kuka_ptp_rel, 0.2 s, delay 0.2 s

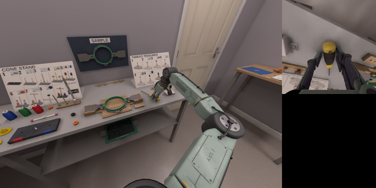R joints 51 93 -79 81 98 -82 -21, 854 -42 15, 21 27 -94, -79 62 0, 44. Torso joints 596. Base. Camera 243 10 481, 80 9 -59, 11 -99 0

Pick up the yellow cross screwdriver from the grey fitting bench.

PTP_REL {A1 -0.02, A2 -0.03, A3 -0.01, A4 -0.05, A5 -0.01, A6 0.00, A7 -0.02}
GRIP(0.0)
